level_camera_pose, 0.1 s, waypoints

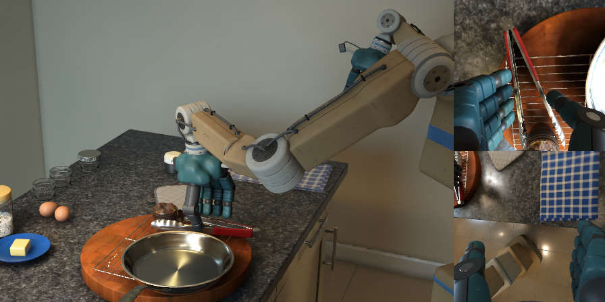R 388 627 2018, -38 91 -18, 28 30 91, 156, tips 0 -96 181, 43 93 184, 14 93 184, -14 93 184, -43 93 184. L -41 810 1643, 11 99 1, -41 5 -91, 59, tips 0 44 180, 43 -41 184, 14 -41 184, -14 -41 184, -43 -41 184. Camera 908, 1 36 93, 100 -2 0
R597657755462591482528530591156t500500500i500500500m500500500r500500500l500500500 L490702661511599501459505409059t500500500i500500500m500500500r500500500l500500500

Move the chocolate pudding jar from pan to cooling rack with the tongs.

R597657754462591483528530591156 L491702660511599501459505409050t500496500i500505500m500505500r500505500l500505500
